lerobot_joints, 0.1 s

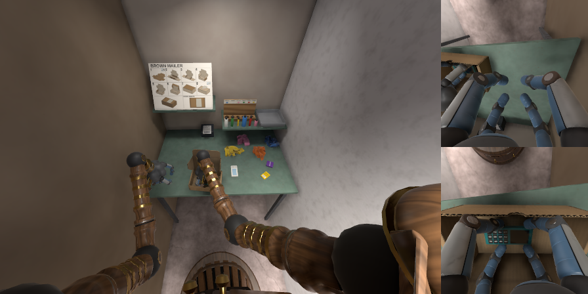R joints -45 25 32 73 -13 -94 -18, 655 11 24, 0 0 -100, 85 53 0, 68, tips 0 -44 178, 42 -1 178, -1 43 178, -42 1 179. L joints 7 11 3 105 15 -105 -61, 652 259 146, 21 -23 -95, -51 80 -31, 44, tips 0 32 179, 32 0 179, 0 -31 179, -32 0 179. Torso joints 530. Base. Head -8 47. Camera 115 -9 974, 67 -10 -74, -14 -99 0
{"right_j1.pos": -44.6, "right_j2.pos": 24.9, "right_j3.pos": 31.6, "right_j4.pos": 73.0, "right_j5.pos": -13.0, "right_j6.pos": -94.4, "right_j7.pos": -17.6, "right_grip.pos": 35, "right_thumb_x.pos": 0.0, "right_thumb_y.pos": -43.9, "right_thumb_z.pos": 178.0, "right_index_x.pos": 41.9, "right_index_y.pos": -1.2, "right_index_z.pos": 178.3, "right_middle_x.pos": -1.3, "right_middle_y.pos": 43.3, "right_middle_z.pos": 178.1, "right_ring_x.pos": -42.3, "right_ring_y.pos": 1.3, "right_ring_z.pos": 178.6, "left_j1.pos": 6.6, "left_j2.pos": 10.7, "left_j3.pos": 2.7, "left_j4.pos": 105.0, "left_j5.pos": 15.0, "left_j6.pos": -104.6, "left_j7.pos": -61.1, "left_grip.pos": 23, "left_thumb_x.pos": 0.0, "left_thumb_y.pos": 32.3, "left_thumb_z.pos": 179.0, "left_index_x.pos": 31.8, "left_index_y.pos": -0.2, "left_index_z.pos": 178.8, "left_middle_x.pos": -0.3, "left_middle_y.pos": -31.4, "left_middle_z.pos": 179.3, "left_ring_x.pos": -31.5, "left_ring_y.pos": 0.3, "left_ring_z.pos": 178.9, "t1.pos": 530.1, "forward.pos": 0.0, "left.pos": 0.0, "turn_left.pos": 0.0, "pan.pos": -8.3, "tilt.pos": 47.5}

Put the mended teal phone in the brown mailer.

{"right_j1.pos": -44.6, "right_j2.pos": 24.9, "right_j3.pos": 31.6, "right_j4.pos": 73.0, "right_j5.pos": -13.0, "right_j6.pos": -94.5, "right_j7.pos": -17.6, "right_grip.pos": 35, "right_thumb_x.pos": 0.0, "right_thumb_y.pos": -44.0, "right_thumb_z.pos": 177.8, "right_index_x.pos": 42.4, "right_index_y.pos": -0.5, "right_index_z.pos": 178.2, "right_middle_x.pos": -1.0, "right_middle_y.pos": 44.2, "right_middle_z.pos": 178.0, "right_ring_x.pos": -42.9, "right_ring_y.pos": 0.9, "right_ring_z.pos": 178.3, "left_j1.pos": 6.6, "left_j2.pos": 10.7, "left_j3.pos": 2.7, "left_j4.pos": 105.0, "left_j5.pos": 15.0, "left_j6.pos": -104.6, "left_j7.pos": -61.1, "left_grip.pos": 23, "left_thumb_x.pos": 0.0, "left_thumb_y.pos": 32.8, "left_thumb_z.pos": 179.0, "left_index_x.pos": 31.4, "left_index_y.pos": -0.2, "left_index_z.pos": 178.9, "left_middle_x.pos": -0.3, "left_middle_y.pos": -31.2, "left_middle_z.pos": 179.3, "left_ring_x.pos": -31.3, "left_ring_y.pos": 0.3, "left_ring_z.pos": 178.9, "t1.pos": 530.1, "forward.pos": 0.0, "left.pos": -0.1, "turn_left.pos": 0.0, "pan.pos": -8.3, "tilt.pos": 47.5}
